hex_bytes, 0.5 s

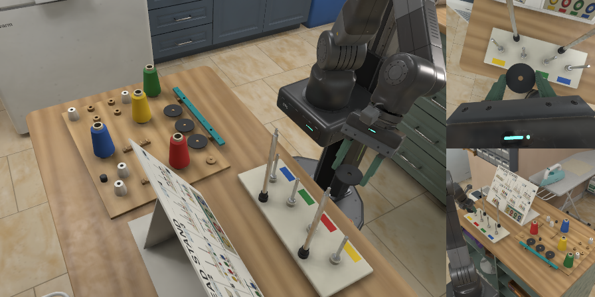R 298 591 517, -29 91 -31, -74 -1 67, 56. Base. Camera 764, 3 72 70, 100 -4 0

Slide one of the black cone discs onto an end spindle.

AA2478AB37278039D88DE800800800
